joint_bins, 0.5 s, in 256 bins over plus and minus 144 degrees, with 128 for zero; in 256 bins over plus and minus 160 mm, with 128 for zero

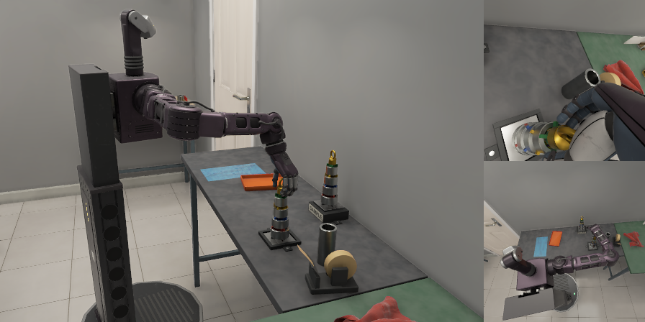R joints 75 101 -83 106 70 -76 77, 331 -514 978, -10 25 -96, 37 -89 -27, 36, tips 12 15 105, 18 63 106, 3 64 106, -11 59 103, -22 59 92. Torso joints 690. Base. Camera -346 -1451 1478, 47 82 -34, 87 -49 1

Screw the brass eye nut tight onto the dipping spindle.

128 128 128 128 128 129 126 118 128 129 128 128 126 128 128 127 128 128 130 128 128 129 128 128 128 128 128
